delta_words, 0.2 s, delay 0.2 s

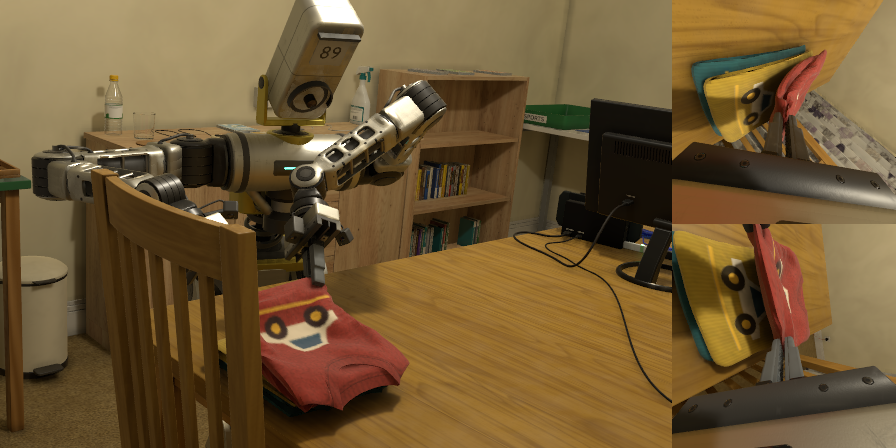R -109 426 1154, 68 61 -40, 44 -78 -44, 5. L 0 427 1255, 13 59 -80, 46 -75 -48, 6. Base. Camera 1302, 2 25 97, 100 -8 0

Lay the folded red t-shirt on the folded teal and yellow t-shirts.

R left 13 down 26 away 13 tipaway 2 tipleft 1 close 5 L left 13 down 25 away 13 tipaway 1 tipleft 1 close 1 B500500500
